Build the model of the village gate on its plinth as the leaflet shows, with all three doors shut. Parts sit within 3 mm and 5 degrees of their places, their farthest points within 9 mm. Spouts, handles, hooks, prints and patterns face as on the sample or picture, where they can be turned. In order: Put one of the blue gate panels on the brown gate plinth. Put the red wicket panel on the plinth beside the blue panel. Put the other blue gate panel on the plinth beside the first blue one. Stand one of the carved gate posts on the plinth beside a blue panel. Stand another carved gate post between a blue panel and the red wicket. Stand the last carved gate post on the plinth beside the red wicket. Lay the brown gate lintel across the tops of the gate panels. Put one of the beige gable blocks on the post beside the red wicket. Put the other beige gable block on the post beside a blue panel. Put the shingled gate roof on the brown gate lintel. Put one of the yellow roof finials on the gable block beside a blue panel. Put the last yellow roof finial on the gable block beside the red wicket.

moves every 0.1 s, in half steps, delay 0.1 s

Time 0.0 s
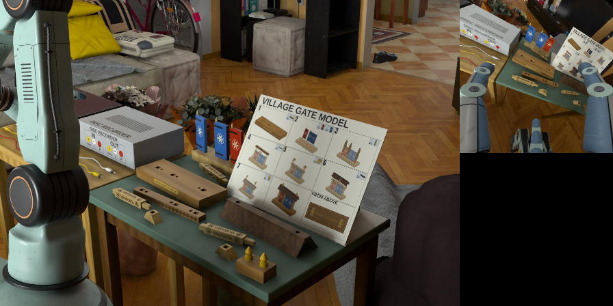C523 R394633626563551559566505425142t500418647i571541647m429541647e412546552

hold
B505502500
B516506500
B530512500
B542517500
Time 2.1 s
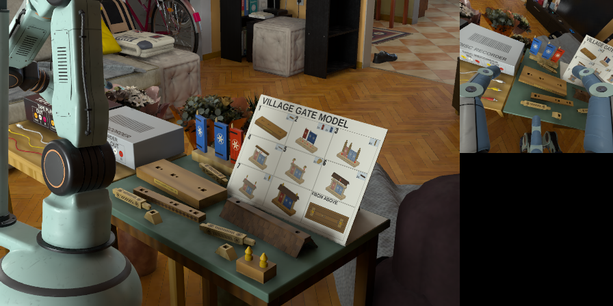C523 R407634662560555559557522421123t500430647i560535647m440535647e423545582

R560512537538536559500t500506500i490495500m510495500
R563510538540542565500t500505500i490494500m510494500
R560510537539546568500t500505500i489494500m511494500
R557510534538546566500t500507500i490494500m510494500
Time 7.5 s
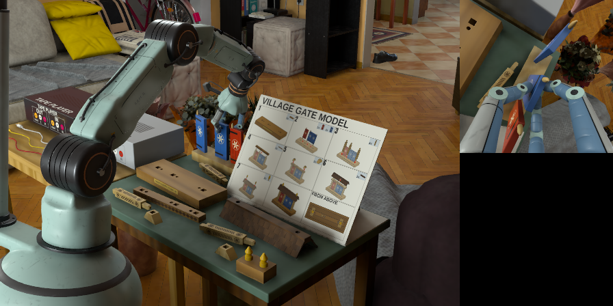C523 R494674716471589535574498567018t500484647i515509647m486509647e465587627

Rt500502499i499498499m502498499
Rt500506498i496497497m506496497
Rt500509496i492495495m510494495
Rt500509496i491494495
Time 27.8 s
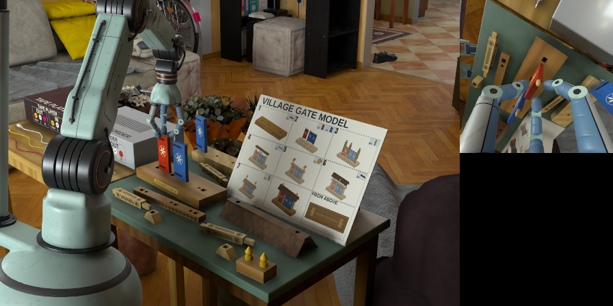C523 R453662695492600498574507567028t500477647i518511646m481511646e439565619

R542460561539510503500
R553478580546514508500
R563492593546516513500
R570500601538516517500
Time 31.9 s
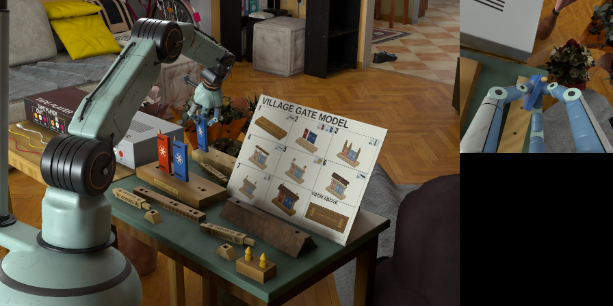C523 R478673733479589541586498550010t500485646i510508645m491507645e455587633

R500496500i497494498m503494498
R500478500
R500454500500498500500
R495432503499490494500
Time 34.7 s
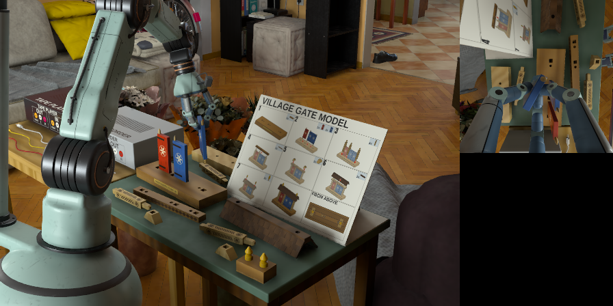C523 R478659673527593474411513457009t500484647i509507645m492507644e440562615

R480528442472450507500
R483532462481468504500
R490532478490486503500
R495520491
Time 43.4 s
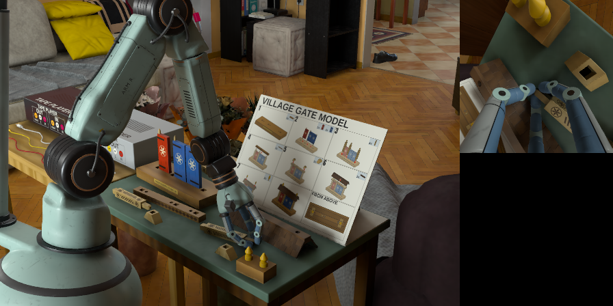C523 R513702593541588474426548547009t500489646i512506646m488506646e464563599

hold
hold
R499486498503500505500
R501468497504500511500
R499454498508500514500
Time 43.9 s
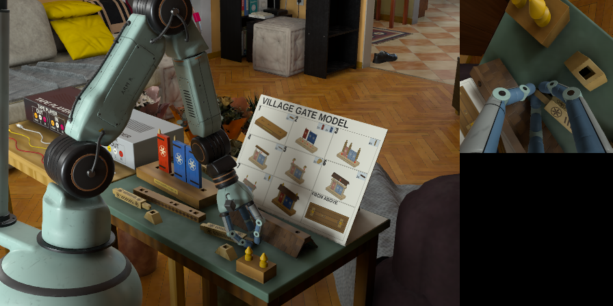C523 R513700593538589475425545548009t500489646i512506646m488506646e461560596

R496448500510500517500
R491446505512498521500
R487442510513498523500
R485450511511500519500
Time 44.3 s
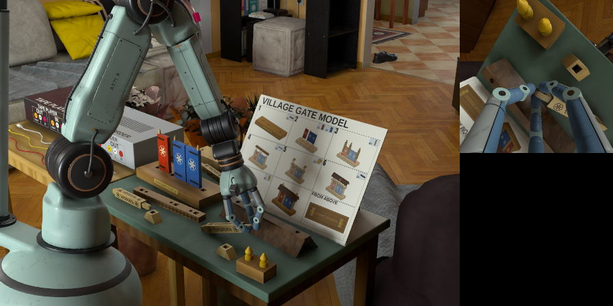C523 R512686594525595484419530551009t500489646i513506646m488505646e452553588

R489474509507500512500
R498494504
R500500500501500502500
hold
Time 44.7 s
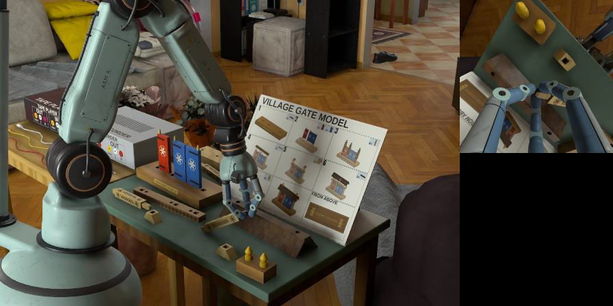C523 R510683595520597487418524552009t500489646i513506646m488505646e449551586

hold
R497492502502500503500
R492480507507500508500
R478458515513500518500
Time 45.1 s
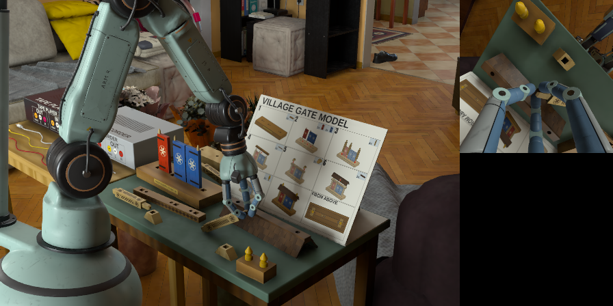C523 R510681595518598488417522552009t500489646i513506646m488505646e447550585

R465442523518500527500
R453442531521500532500
R449450536522500534500
R448462537522500534500
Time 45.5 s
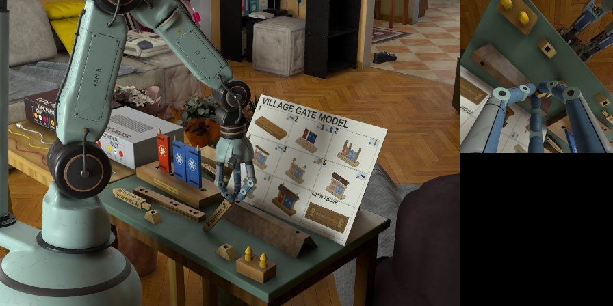C523 R500669602496600503416495553009t500489646i513506646m488505646e440548581

R449474536520500530500
R459484528514500524500
R472492519510500517500
R484496509
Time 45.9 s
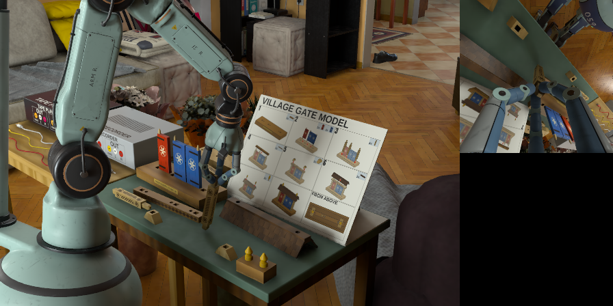C523 R491665608481597513418477552009t500489646i513506646m488505646e440547580

R494498501502500503500
hold
hold
hold
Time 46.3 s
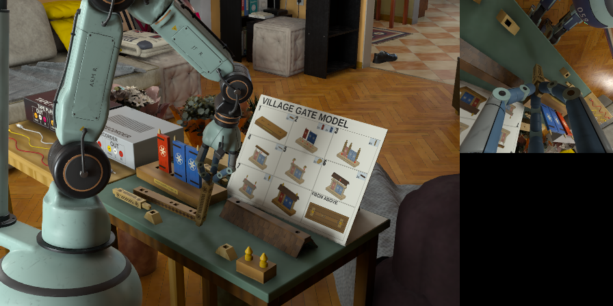C523 R489665608478596514418474552009t500489646i513506646m488505646e440547580

hold
hold
hold
R499490503
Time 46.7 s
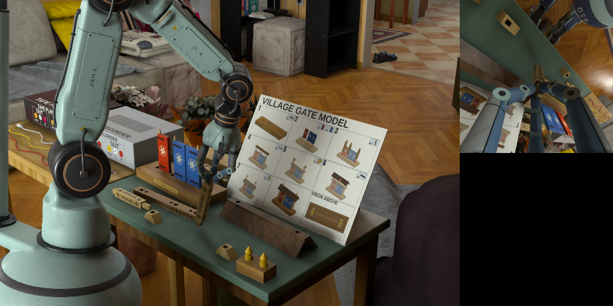C523 R490665608478596514418474552009t500489646i513506646m488505646e440547580

R499480505
R492476518496502498500
R485474534494504494500
R478472554490508490500
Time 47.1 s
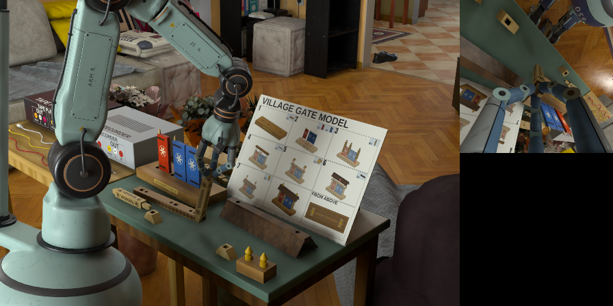C523 R488660611480597513419476553009t500489646i513506646m488505646e435546579

R473472569486512487500
R467474583483516482500
R464478594482518476500
R464488597482518476500
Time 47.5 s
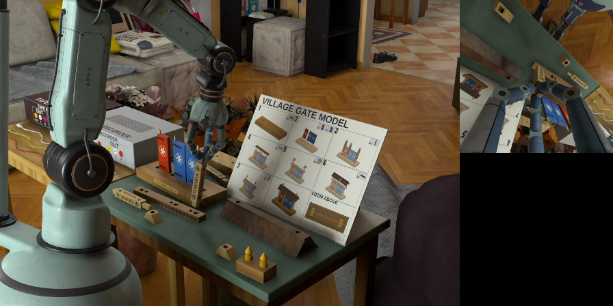C523 R481654630495600501423495564009t500489646i513506646m488505646e431545578

R467498591485516478500
R474504579488514484500
R484508565493510488500
R496510546496506493500
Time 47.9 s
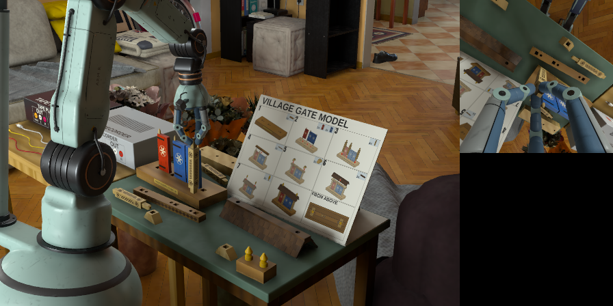C523 R476654646507599492430511570009t500489646i513506646m488505646e434548587

R505510529
R508508514
hold
hold
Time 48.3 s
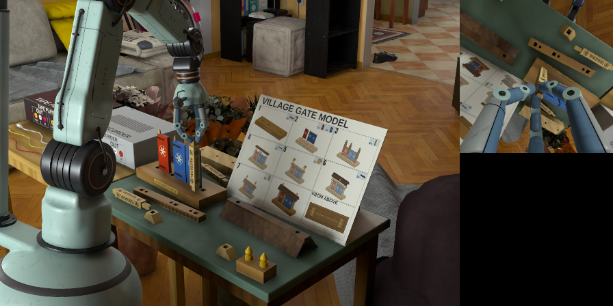C523 R477656652509599491431513571009t500489646i513506646m488505646e436549591

hold
hold
hold
hold
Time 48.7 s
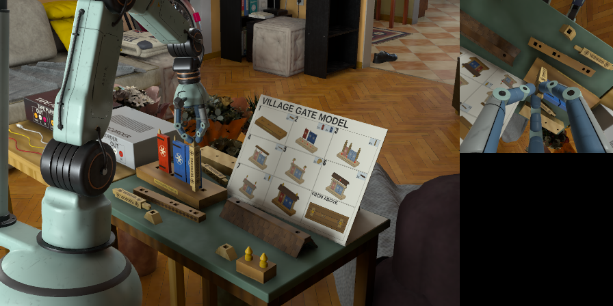C523 R477656652509599491431513571009t500489646i513506646m488505646e436549591

R505498501499506498500
R514498504496510498500
R520498511496508498500
R521500520497504499500
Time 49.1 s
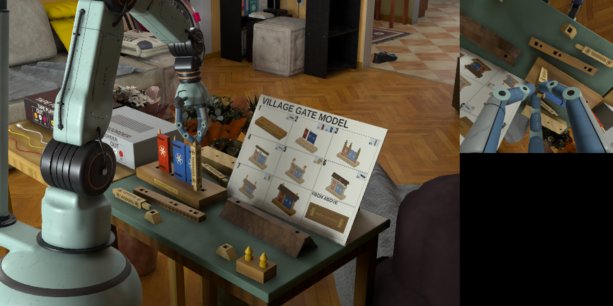C523 R479656652509599489434514574009t500489646i513506646m488505646e438550593

R516502523
R509502520
R504502511
hold
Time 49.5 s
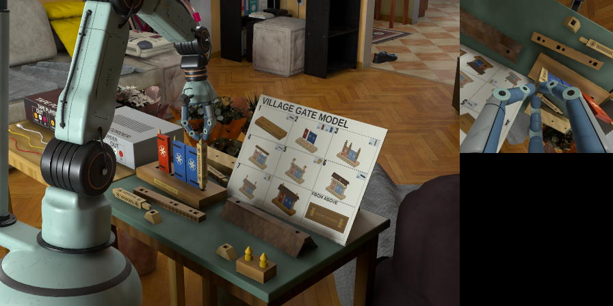C523 R482656657509599488435515575009t500489646i513506646m488505646e440552597

hold
hold
hold
hold
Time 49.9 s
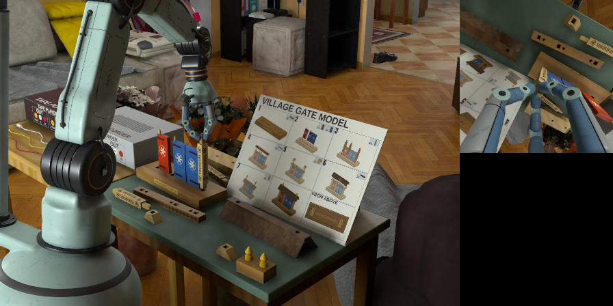C523 R482656657509599488435515575009t500489646i513506646m488505646e440552597

hold
hold
hold
hold
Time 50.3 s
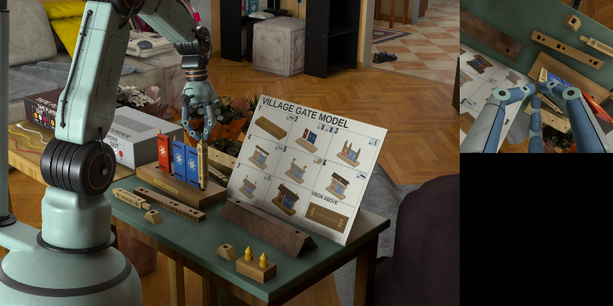C523 R482656657509599488435515575009t500489646i513506646m488505646e440552597

hold
R498504501
R498506504501502502500
R499508503
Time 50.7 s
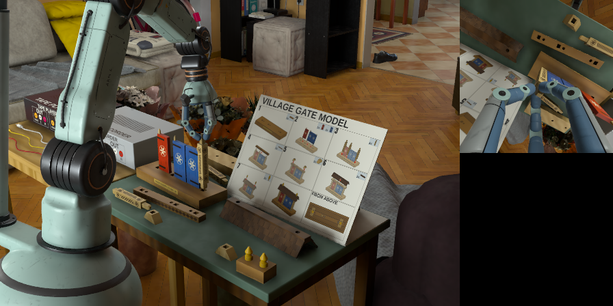C523 R481657657509599488435515575009t500489646i513506646m488505646e440552597

R500508500500500500500
R500508500
R500506500
R500504500
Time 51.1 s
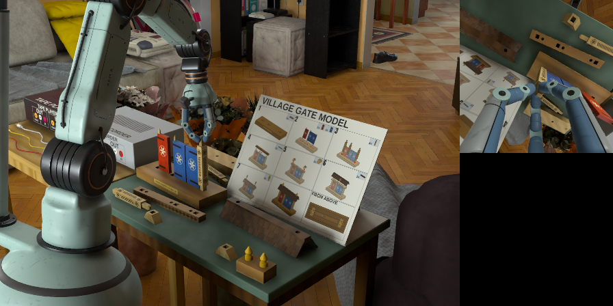C523 R481658657509599488436515575009t500489646i513506646m488505646e440553598

hold
hold
R499508498510500506500
R501516497519500512500
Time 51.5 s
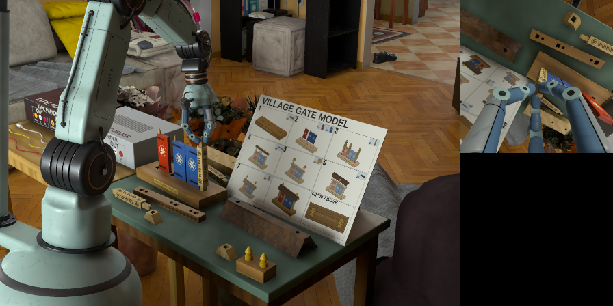C523 R481659657508599489435513575009t500489646i513506646m488505646e440552597

R502520496519500512500
R502522499514500508500
R500524500
R500526500501500502500
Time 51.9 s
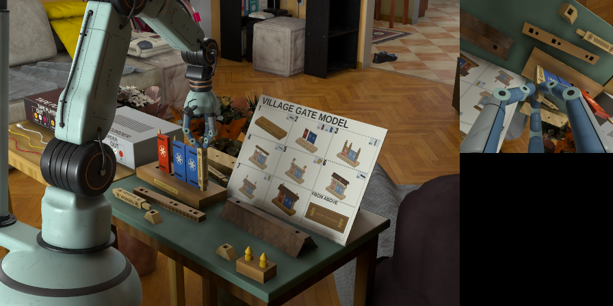C523 R481663657501600501435500576008t500489646i512505645m488504645e441552595

R500530500
R500532500
R499524498m503501500
hold
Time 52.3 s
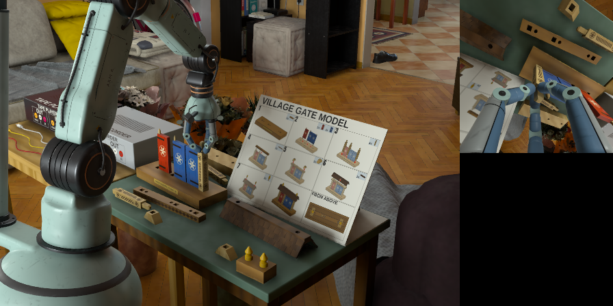C523 R481666657501600502435499576007t500489646i512504644m488503644e442553597

hold
R499510498500500500500t500499500i498502501m502502501
R499500498t500496500i501503502m500504502
R500500500t500493501i504505502m497505502
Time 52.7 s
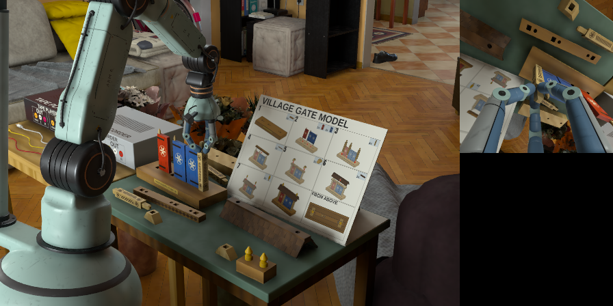C523 R481665657500600503435498576010t500487646i512505645m488505646e442552596

R500500500t500493501m496505502
R498496501i504504501m496505501
R500492500i504503501m496504501
R500492500i502501501
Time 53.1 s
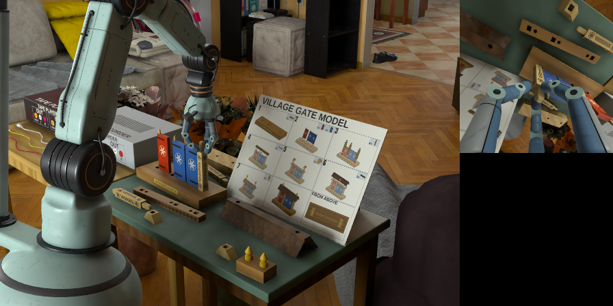C523 R481665657500600502435498576021t500481647i516509646m484509647e441552596

Rm499500500
Ri499500500m501499500
Rm501499500
R500498500
R498480501
R494462501502500499500
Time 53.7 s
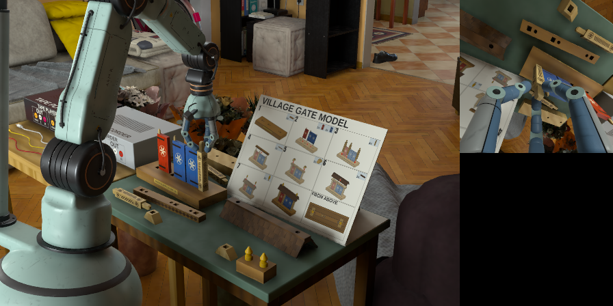C523 R481664657500600502435499576021t500481647i516510647m484509647e441552595

R474460503505500497500
R454470504510498494500
R439498498517496490500
R431526489522494490500
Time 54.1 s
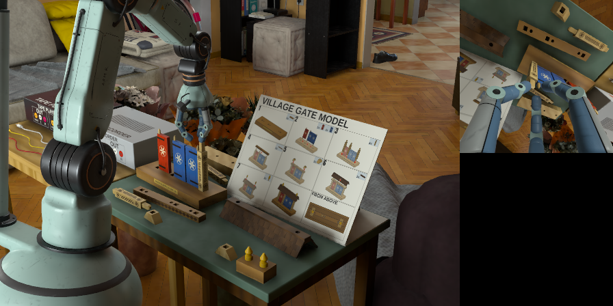C523 R472657658505599510434496575021t500481647i516510647m484509647e434548586

R426558471520494491500
R425582458512492493500
R428594451496492500500
R434594453482492508500
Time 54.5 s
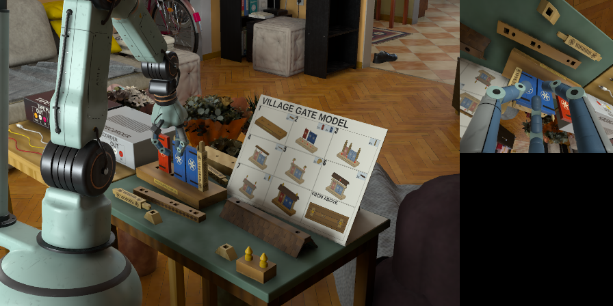C523 R458670651509598520430493571021t500481647i516510647m484509647e431547584

R444590459475492512500
R452582465475494512500
R467566475482498508500
R482548485
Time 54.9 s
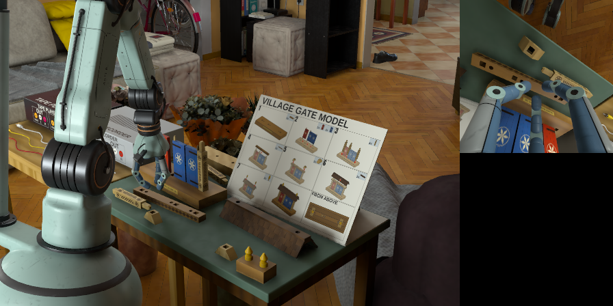C523 R446691642501600502427500568021t500481647i516510647m484509647e435552599

R493524495
hold
R500500500
hold
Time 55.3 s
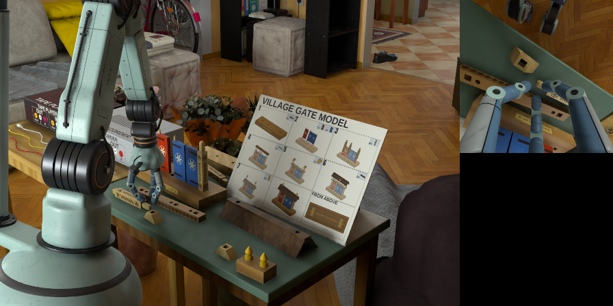C523 R445694641501600501427500568021t500481647i516510647m484509647e436554602

hold
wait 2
R500516500
R498532501
R499538503
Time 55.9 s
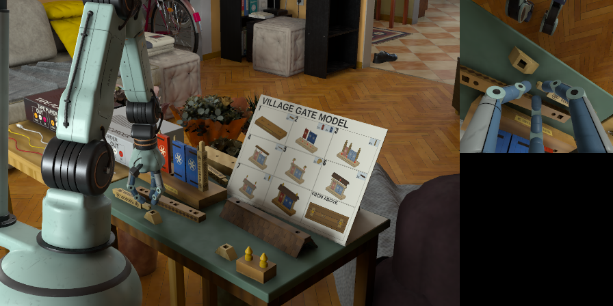C523 R444698641501600501427500568021t500481647i516510647m484509647e437555605

R499534503
R500520500
hold
hold
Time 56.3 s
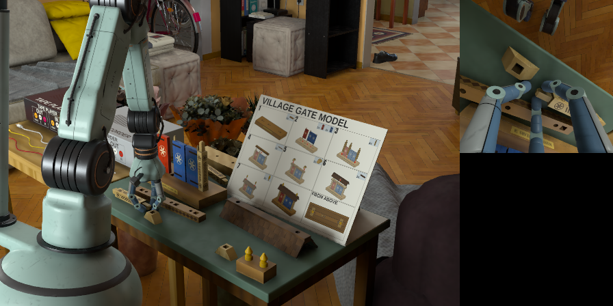C523 R444702642501600501427500568021t500481647i516510647m484509647e438558609

Rt500505500i496497500m505497500
hold
Rt500505500i496497500m505497500
Rt500501499i498499499m502499499
Rt500502499i497498498m503498498
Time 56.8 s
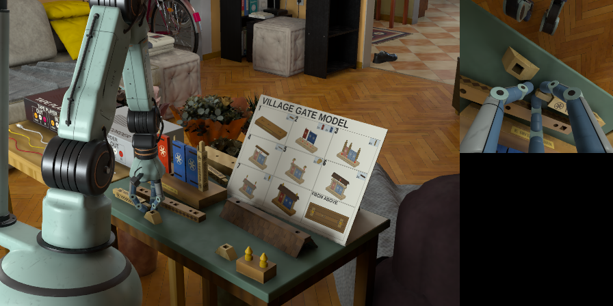C523 R444702642501600501427500568012t500486647i513507647m488507647e438558609

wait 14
Ri497500499
hold
hold
hold
hold
hold
hold
hold
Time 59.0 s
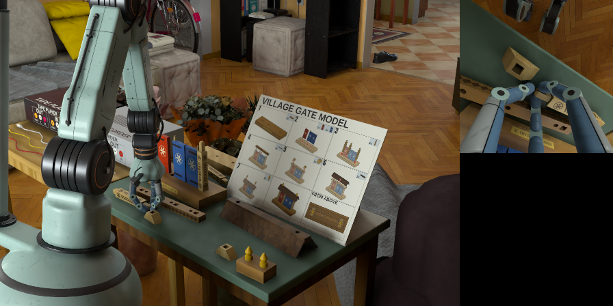C523 R444702642501600501427500568010t500488646i513506646m488505646e438558609

hold
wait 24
R500486500502500503500
R500468500503500505500
R498446501506500506500
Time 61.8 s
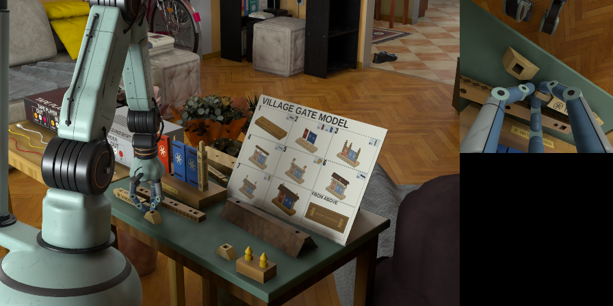C523 R444700642499600502427498568010t500488646i513506646m488505646e438556606

R493432504508500509500
R486424512509500511500
R481422520509500511500
R472426528510500510500
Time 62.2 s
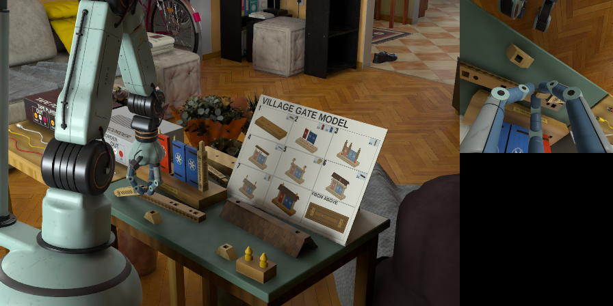C523 R442685644493599508428489568010t500488646i513506646m488505646e433549591

R465432532511500512500
R458440540510500513500
R455450547510500513500
R452462549511500512500
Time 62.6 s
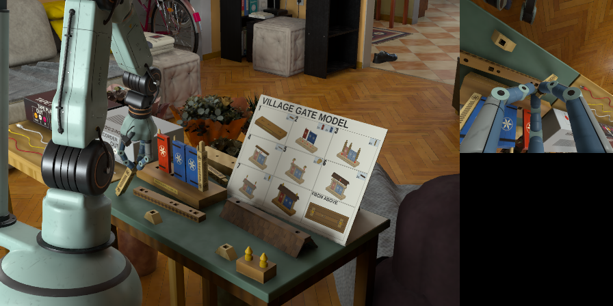C523 R433669653484597517429477567010t500488646i513506646m488505646e430546582

R453472546511500512500
R463484535508500509500
R474490527506500506500
R487494514505500504500
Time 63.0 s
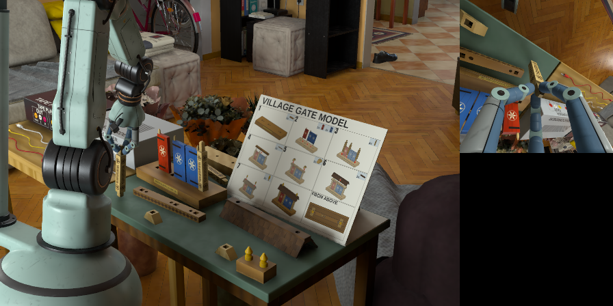C523 R425665661478595522431469565010t500488646i513506646m488505646e430546583

R498498504
hold
hold
hold
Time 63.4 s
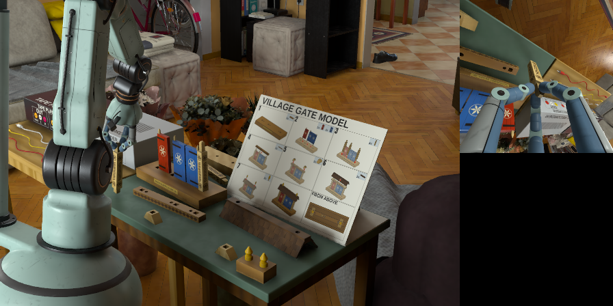C523 R424665662477594523431467565010t500488646i513506646m488505646e430546583

hold
hold
hold
hold
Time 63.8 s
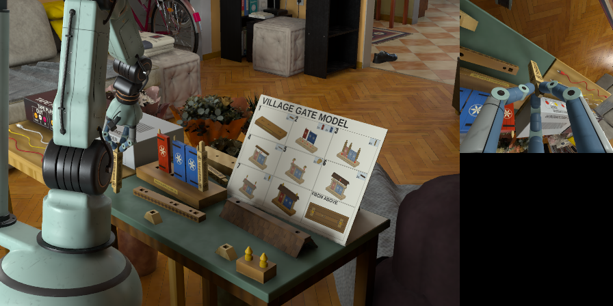C523 R424665662477594523431467565010t500488646i513506646m488505646e430546583

hold
hold
hold
hold
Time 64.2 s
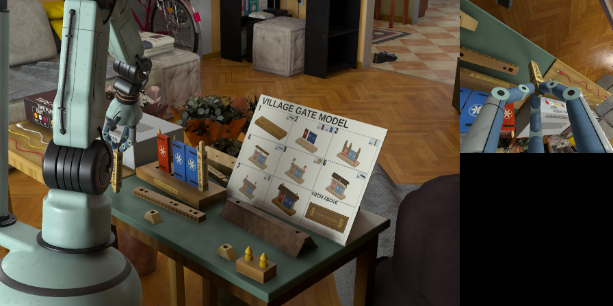C523 R424665662477594523431467565010t500488646i513506646m488505646e430546583

hold
hold
hold
hold
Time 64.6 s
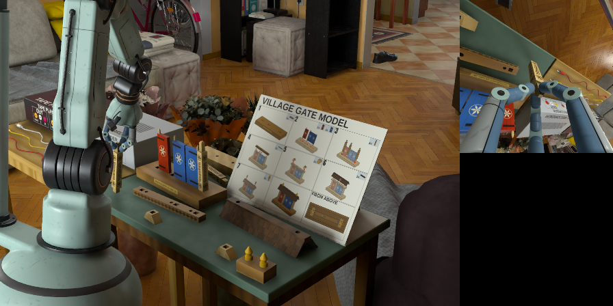C523 R424665662477594523431467565010t500488646i513506646m488505646e430546583

hold
hold
hold
hold
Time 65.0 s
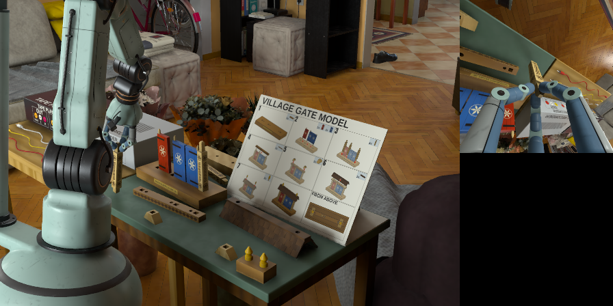C523 R424665662477594523431467565010t500488646i513506646m488505646e430546583

hold
hold
hold
R501490502
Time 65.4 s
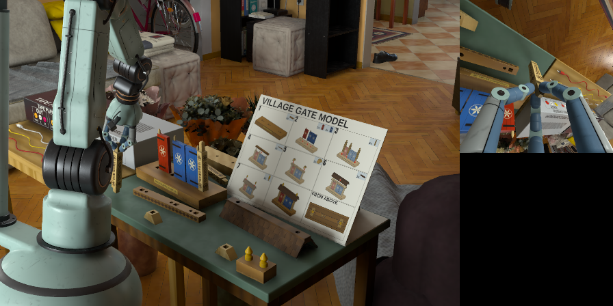C523 R424665662477594523431467565010t500488646i513506646m488505646e430546583

R504482502498502501500
R508480507495516503500
R514484513490532506500
R518490515483550507500
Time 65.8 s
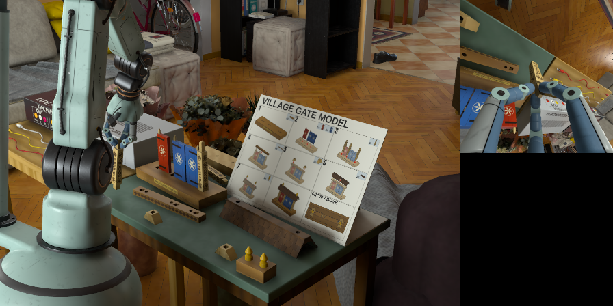C523 R425661663477595522440468574010t500488646i513506646m488505646e430546582

R520492514480564509500
R517492513480570509500
R517492513479572508500
R517492513481572507500
